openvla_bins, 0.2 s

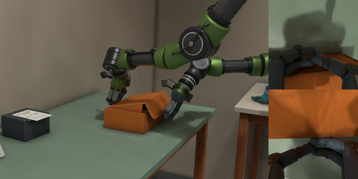R 116 110 1420, -47 85 24, 36 -7 93, 0, tips 0 -5 128, 12 4 130, -12 4 130. L -73 61 1531, -15 86 48, 47 -37 80, 0, tips 0 4 129, 12 -4 130, -12 -5 131. Base. Camera 455, 3 -97 -22

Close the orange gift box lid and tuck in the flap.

123 114 127 123 129 118 0 128 128 128 128 128 128 128 127 128 128 128 128 128 128 128 0 128 128 128 128 128 128 128 128 128 128 128 128
